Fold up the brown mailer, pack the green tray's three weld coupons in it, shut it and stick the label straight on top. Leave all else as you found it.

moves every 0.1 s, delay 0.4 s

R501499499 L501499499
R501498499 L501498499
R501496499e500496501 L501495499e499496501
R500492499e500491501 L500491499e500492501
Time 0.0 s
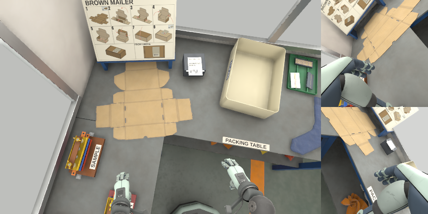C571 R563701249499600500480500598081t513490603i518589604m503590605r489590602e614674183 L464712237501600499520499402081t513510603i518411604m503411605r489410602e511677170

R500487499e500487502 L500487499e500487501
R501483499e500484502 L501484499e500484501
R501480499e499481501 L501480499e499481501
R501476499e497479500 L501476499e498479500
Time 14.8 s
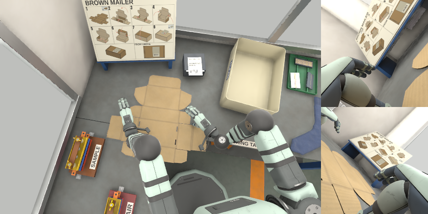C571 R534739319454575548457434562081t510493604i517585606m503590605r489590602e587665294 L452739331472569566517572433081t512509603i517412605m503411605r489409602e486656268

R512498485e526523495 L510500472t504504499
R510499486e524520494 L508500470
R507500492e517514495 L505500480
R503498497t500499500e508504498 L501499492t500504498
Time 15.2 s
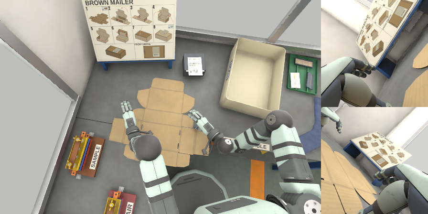C571 R540739313454574548457434561081t514488603i517585606m503590605r489590602e614681297 L457739324472569566517572433081t514510603i517412605m503411605r489409602e486654268

R501489502t499499500e509495499 L498490501
R501479505t498501501e515485500 L497480505
R502483502t498503501e512488500 L498482503t498499501
Rt498503501
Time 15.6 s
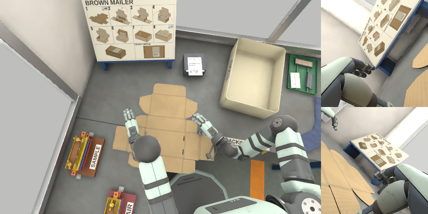C571 R542739311454574548457433561081t516487602i517585606m503590605r489590602e621687295 L459739317472569566518572433081t516511603i517412605m503411605r489409602e486653267

Lt498497502
R499499500 L500499500
hold
hold
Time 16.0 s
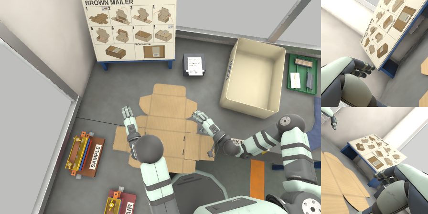C571 R542733312453574548458433561081t513488603i517585605m503590605r489590602e625683295 L458733319472569566518572433081t514513602i517412605m503411605r489409602e488648266

hold
hold
R500500498 L500500500
R499501498 L499501500
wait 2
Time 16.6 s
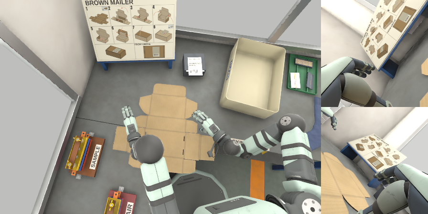C571 R542733312453574548458433561081t513489603i517585605m503590605r489590602e625683295 L458733319472569566518572433081t513510603i517412605m503411605r489409602e488647266

hold
B498501499
B489504495
B476508490
R500498495501500500500 B463512485
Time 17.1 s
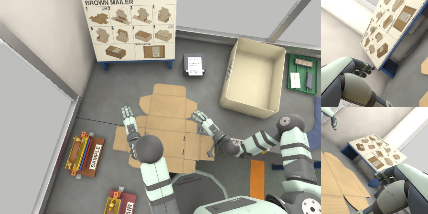C571 R542733312453574548458433561081t513489603i517585605m503590605r489590602e625683295 L458733319472569566518572433081t513510603i517412605m503411605r489409602e488648267

B453516481
B446518478
B442520476
B442520476
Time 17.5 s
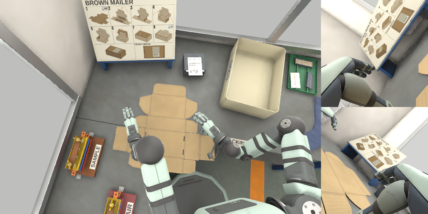C571 R544734304455574550459433562081t513489603i517585605m503590605r489590602e627684283 L461734313473569567516572432081t513510603i517412605m503411605r489409602e489648259

B447518478
B452516480
B461513484
B473509489
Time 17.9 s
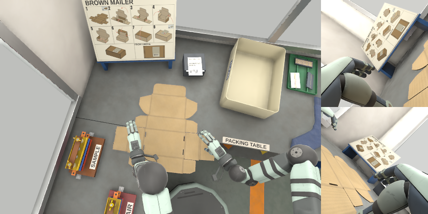C571 R549733278458574553464433565081t513489603i517585605m503590605r489590602e630684253 L466733293478569569511572432081t513510603i517412605m503411605r489409602e491648238

B486505494
hold
hold
hold
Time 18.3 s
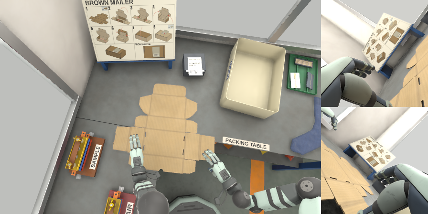C571 R551733260461574555467433566081t513489603i517585605m503590605r489590602e631683231 L469733279482569570508572431081t513510603i517412605m503411605r489410602e492648223

hold
L500497496
hold
hold
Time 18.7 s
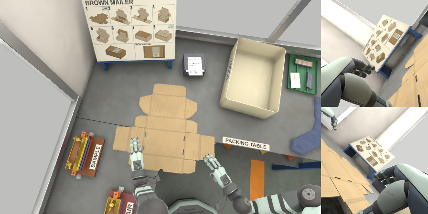C571 R552734260461574555467433567081t513489603i517585605m503590605r489590602e631683230 L470734280482569570507572431081t513510603i517412605m503411605r489409602e492648223

hold
hold
R500499498i500502500r500499500 L501500499499501500500t500498501i500501500r500501500
R497500494501496502500t500503501i500499500m500496500r500496500e505504497 L504502502494505500500t500495502i500504501m500504500r500504500
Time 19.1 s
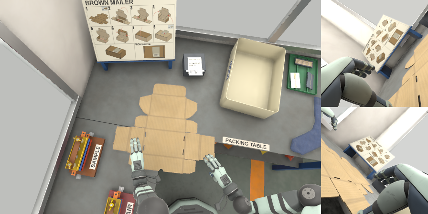C571 R552733259461574555467433567081t513489603i517585605m503590605r489590602e631684230 L470733279482569570507572431081t513510603i517412605m503411605r489409602e492648223

R494500490502493504500t500504501i500499500m500498500r500495500e510509494 L507505507488508501500t500492501i500506500m500507500r500508500
R493500490503492504500t500517503i500492502m500495500e511511493 L511505510485510501500t499490501i500507500m500510500r500510500e556517501
R492499492503492504500t500501501i501500500m500498500r500499500e510508493 L511505509484511501500t499490500i500507499m500510500r500510500e538519499
R491499493503491504500t500498500m500498500 L510505508484511501500t500499500i500498500m500501500r500505500e517513500
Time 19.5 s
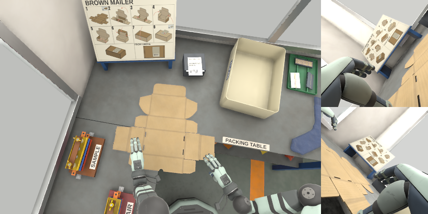C571 R551733259459573555466432565081t513490603i517586605m503589605r490589603e632684229 L470734280484572568505569428081t513508604i517416606m503411605r490411602e497649223

R490498492503491504500i500503499 L509505507485510501500t500486500i500506500m500504500r500505500e499503501
R490498492503492504500 L508505507485511500500t500501500i500502500r500501500e487498502
R490498493503492504500 L509505507484511500500t500499499i500501499m500505500r500503500e480493502
R491499493503491505500 L510504508484511501500t500504499m500501500e478490501
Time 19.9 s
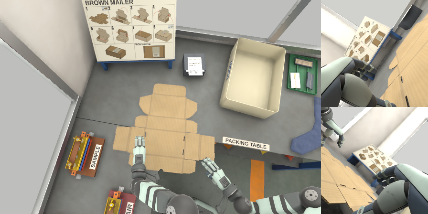C571 R548733256450569552464428559074t513498605i518582606m503585605r490585602e636688227 L474737283491584553493553415062t513497605i517424606m503422605r490422602e515655223

R491501493503492504500 L510503509485511501500t501487499i500506500m500503500r500501500e478492501
R491515497501495502500 L509503509485511501500t500500499i500501500m500501500e482500502
R490528502 L509503509485510500500t500502500i500501500
R487533508 L510505508484510500500
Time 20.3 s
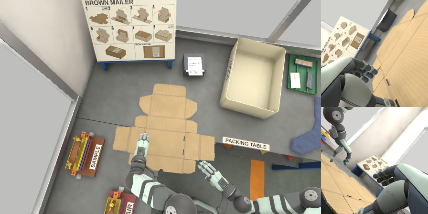C571 R543732253439563548461423551078t513494605i517584605m503585605r490586602e635688227 L479740286497594533478532408058t513495605i517425606m503425605r490425602e508652224

R485529514 L509506507485510501500
R482522520 L506509504491506501500
R481512523501501500500 L502513500
R487493516500502499500 L501512499
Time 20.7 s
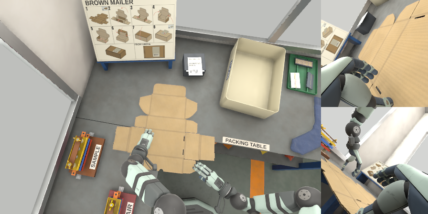C571 R539740253435561545460422547078t513494605i517584605m503585605r490586602e629695227 L483742290500599511463511408054t513493604i517426605m504426605r490426602e502654224

R496475506500503497500 L500509498
R500465501500503497500
R498466500500503497500e508475506
R491472502499503497500t500501500e502480505
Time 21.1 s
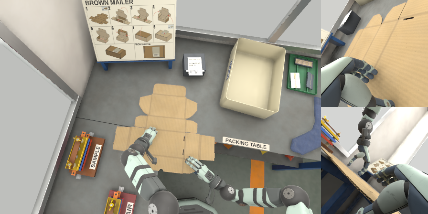C571 R531748262435560546460421547078t513494605i517584605m503585605r490586602e622698229 L485747291500600500456500410056t513495605i517426605m504426605r490426602e499658225

R483479504499503497500 Lt501501500
R475485505500503497500
R471489505500503497500 L500504498i501500500
R468498504500503497500
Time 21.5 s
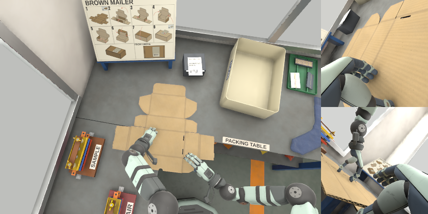C571 R530735263440563549459423550079t513493604i517584605m503585605r490586602e624687231 L485747292500600500456500410056t512495605i517426605m503427605r490426602e499659225

R467507504499503497500t501503501 Lm500499500
R471517502499503497500
R478522500500503497500
R488516499500502498500
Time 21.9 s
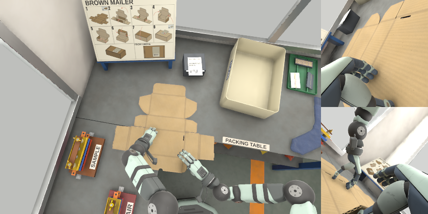C571 R518729266445567551458426552080t512492604i517584605m503585605r490586602e614684234 L485747292500600500456500410056t512495604i518427605m503427605r490426602e499659226

R496505499 Lt501500500m500498501
hold
R501502497500499500500t502499500
R505505481499495502500e508507498 Lt502500500
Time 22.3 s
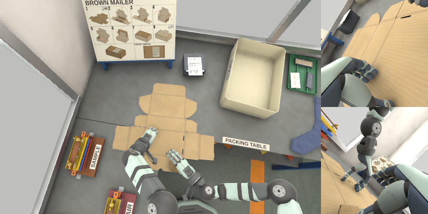C571 R508736266450569552457428555076t511496605i517584605m503585605r490586602e604689233 L485747292500600500456500410056t512495604i518426605m503427605r490426602e499659226

R509508463498490504500t503497500
R512512454498488505500t503494499
R513515452498487505500t504489498
R512519458498488505500t501495499
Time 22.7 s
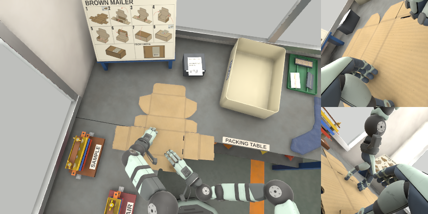C571 R508737265450569551456428554074t511498605i517584605m503585605r490586602e605690233 L485747292500600500456500410056t512495604i518426605m503427605r490426602e499659226

R510528464498488505500t499499500
R507538476498491504500
R505543489499495502500 Lm499498500
R504538501
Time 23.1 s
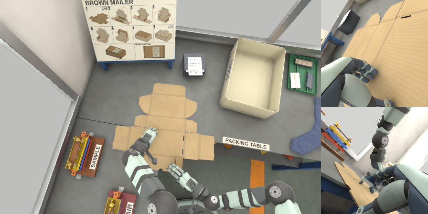C571 R513742246437567539452427548078t514494605i517584605m503585605r490586602e608696231 L485747292500600501456500410056t512495604i518426605m504427605r490426602e499659226

R504530512e500518490
R504519526
R504509535 L500504498i499500500
R503493525499502499500 Lt502501501
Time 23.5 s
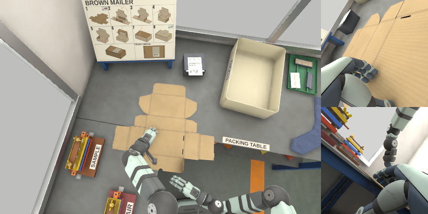C571 R515760238430565530450425544078t513494605i517584605m503585605r490586602e608707226 L485747292500600501456500410056t512495604i518426605m503426605r490426602e499659226

R501480507499503498500 Lm500498501
R499474499499504498500 Lt502500501
R499473499499504498500
R499473501499503498500 Lt501498500i500502500m500501500
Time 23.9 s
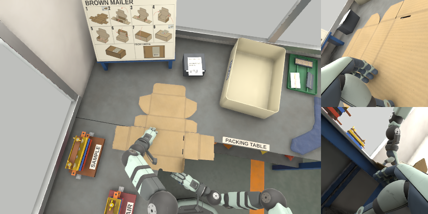C571 R517765249431565530450426545078t513494605i517584605m503585606r490586602e608707226 L485747292500600500456500410057t513495604i518427605m503426605r490426602e499659226

R499474504499503498500m501503499 L500508497499500500500t500493499i500505500m500503499
R500475507499504498500m501504498 Lt501486499i500508500m501505499
R501476511499504498500m501504498r500501499 Lt501484499i500509500
R501479515499504498500e507481505 Lt500488499i501507500
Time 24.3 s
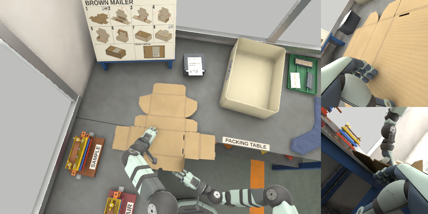C571 R517754249435568533450429550077t513494605i517584605m503582606r490585603e610699230 L485746292500600501456501410057t513496605i517427605m503426606r490426602e499658225

R501482517499504498500m500501500 Lt499496500i501505500m500499500
R501487519499503497500m499499501r500504499 Lt499505500i500499500
R501491518499503497500r500502500 Lt499508501i500497500m500498500
R502495511 Lt499509501
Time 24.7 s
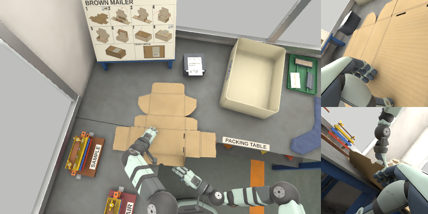C571 R517745253438570535452431553078t513494605i517584605m504585604r490583603e612690233 L485746292500600501456501410044t514486604i517429605m504430605r490426602e499659226

R501498503r500499500 Lt499509501i500496500m500498500
Lt499510501
hold
Lt499508501i500501501m500502501r500504500
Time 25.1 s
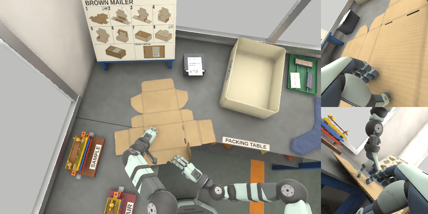C571 R517740261442573537452433557078t513494605i517584605m503585605r490586602e614684234 L485747292500600500456500410040t514483604i517431605m504429605r490426602e499659226

R500499498499500501500t499501500i500499500m500498500r500498500 Lt499512500i500498500m500499500r500501500
R503492491494503503500t499505500i500495500m500495500r500495500 Lt499513500m500499500r500499500
R507483485488506506500t500508500i500492500m500491500r500491500 Lt499514500
R512478487485507507500t500510500i500490500m500490500r500490500 Lt499513499
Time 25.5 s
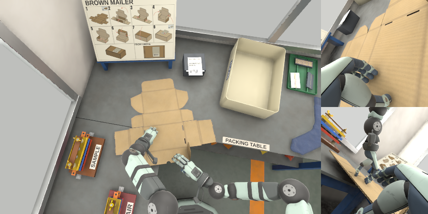C571 R518740261442573537452433557078t513494605i517584605m503585605r490585602e614684234 L485747292500600500456500410046t513486604i517428605m504428605r490427602e499659226

R516478492485508507500t500510500i500490500m500489500r500489500 Lt499511499
R520478496485508507500t500509500i500496500m500495500r500495500e530486494 Lt499508499
R524479500485507507500t500503500i500496500m500495500r500495500 Lt499500500
R529484503485507507500t500503500i500497500m500497500 Lt500494501m499501501
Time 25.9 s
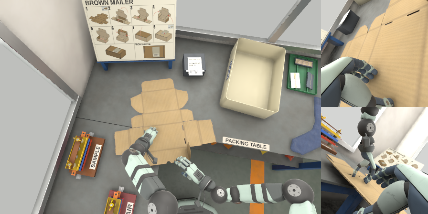C571 R521734257439574530461440570062t513502605i517576606m503576605r490576602e619680234 L485747292500600500456500410057t513496604i517426605m504426605r490426602e499659226

R531490504485507507500i500498500m500499500 Lt501493501
R533492505485507507500t501514498i500493499m500496499 Lt501492501i500501501
R532494506485507507500t500501500i500499500m500499500
R521498504491504504500t500498500 Lt501493500
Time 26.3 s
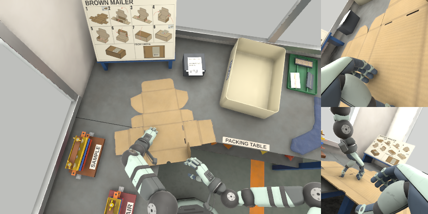C571 R531726256434573520476454586048t513509605i517569606m503569605r490569602e633674231 L485747292500600501456501410063t512501604i517426605m504426605r490426602e499659226

R507500501497501501500 Lt501493500
R499500500 Lm500502501
R498499500500500500500 Lt501495500i501500499
hold
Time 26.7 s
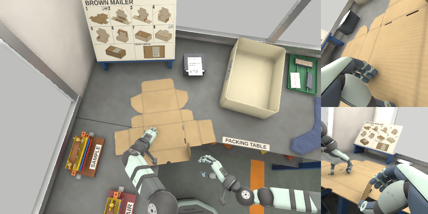C571 R543723258429569513487470595041t513514605i517567605m503567605r490568602e645668224 L485747292500600501456500410058t512497604i517426606m503426605r490426602e499659226

hold
Lt501497500
Lt501498500
hold
Lt501499501m499502500
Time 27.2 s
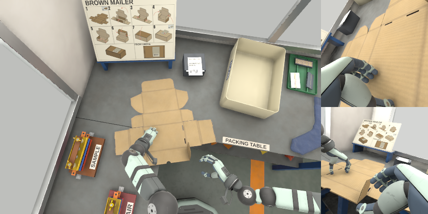C571 R543723259429569512488471595044t513511605i517567606m503567605r490568602e645668224 L485747292500600501456501410054t513493604i518426605m503426606r490426602e499659226

L499500499500500500500
Lt500500501
Lm500500499
L500500498t499501500m501499500
hold
L499501499t499502499
L498503498
L498505497500499500500
L498506497
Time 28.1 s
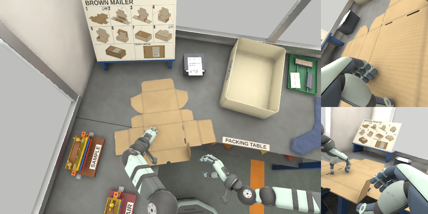C571 R543723259429569512487471595044t513511605i517567606m503567605r490568602e645668224 L485747292500600501456500410054t513493605i518426605m503427606r490426602e499659225

R499500500 Lt499503500
hold
Lt499503500
R498502498501499500500t500498500i500502500m500502500r500502500 L498504497t499503500
R494508493507496499500t500494500i500505500m500505500r500505500 L498499497t499504500
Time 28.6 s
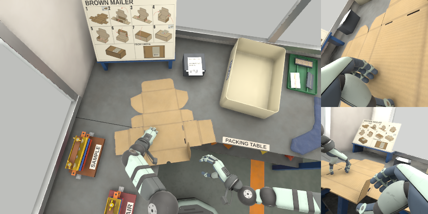C571 R543723259429569512488470595044t513511605i517567606m503567605r490568602e645668224 L485747292500600501456501410055t513493604i518426605m504426605r490426602e499659226

R490514488512492498500t500491500i500509500m500509500r500509500 L500494498500499498500m499500500
R489517486514491497500t500489500i500510500m500510500r500510500 L509493503500495493500t499501500
R489518487515491497500t500489500i500511500m500511500r500511500 L518493508500491488500t500499500
R490518487515491497500t500491500i500508500m500509500r500509500 L522495509501489486500
R491518488515491497500r500505500 L522497509501488486500m501500500
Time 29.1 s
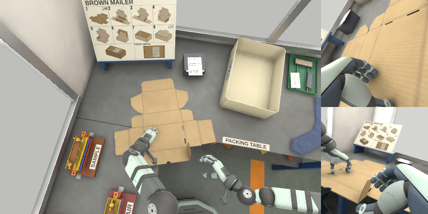C571 R542726257429569514483464592050t513508605i517571606m503571605r490571602e644673225 L485747291500600500457500410057t512496604i518426605m504426605r490426602e499658225

R491519489515490497500 L523498509500488486500t500499500
R490518490515490498500 L522498509500488486500
R490518491515491497500 L522498508501489486500
R490517492515491497500 L522498507501489486500
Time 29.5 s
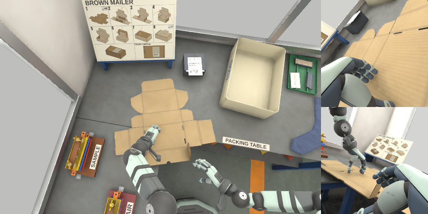C571 R537733252430569519469447579076t512495605i517584606m503583605r490584602e639685226 L493745295517599502470507405057t512496604i518426605m503426605r490426602e498657225

R491516495515490497500 L521498507500489486500
R490519498513491498500 L519500507500490487500
R487528499508495499500 L512505504500494492500
R485535501503498499500 L504509500
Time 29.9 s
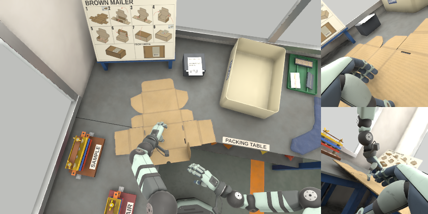C571 R533741248430567525457432560078t512494605i517584606m503585605r490585602e633693227 L503744300537593507489512401057t512496604i518426605m504426605r490426602e498658225

R486532506 L499510499501499500500
R489525514 L499510498
R492514526e486511498
R494503534500501500500e491502501 L502509498
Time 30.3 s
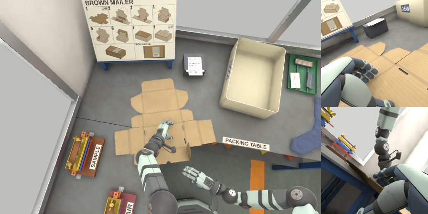C571 R527754248429565528449426543078t512494605i517584606m503585605r490585602e625701226 L511746302549586512503512401057t512495604i518426605m504426605r490426602e498660226

R497489523499503499500
R499478508499504498500 Lt496499501
R499473503499504497500 Lt495498501
R499473504499504497500 Lt494498501
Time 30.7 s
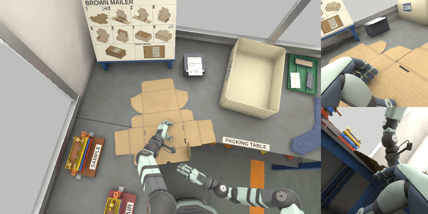C571 R523761256429565528449425543078t512494605i517584606m503585605r490585602e618706225 L510746302549586513503513401056t515495604i518426605m504426605r490425602e498661226

R498473508498504498500 Lt494498500r499500500
R498476513498505498500r500502499 Lt493498500
R497479517499505497500r499503499
R496482520499504497500r499505499 Lt492498499
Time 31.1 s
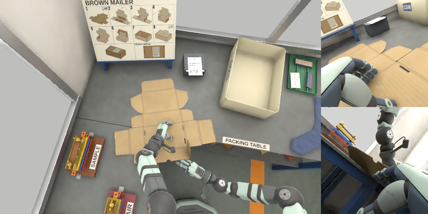C571 R522752261433567530449428547078t512494605i517584606m503584605r490584603e621697229 L510746303549586512503512401057t516496605i518426605m504426605r490426602e498661226

R496485522499504498500 Lr500501500
R497490522499504498500r499507498 Lt491500499
R498495515r498508498e498497501
Rr498509498
